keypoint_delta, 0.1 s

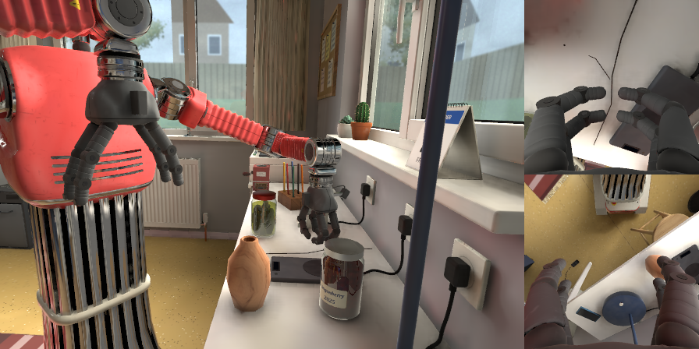R -198 110 444, 0 100 0, 64 0 77, 126, tips 18 -74 147, 18 74 147, -18 74 147, -18 -74 147. L 152 330 746, 0 100 0, 38 0 -92, 14, tips 18 15 131, 18 -15 131, -18 -15 131, -18 15 131. Camera 363, 0 20 98, 100 -2 0

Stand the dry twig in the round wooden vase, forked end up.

R500500500 L499510501498499504502499495t500500500i500500500m500500500r500500500
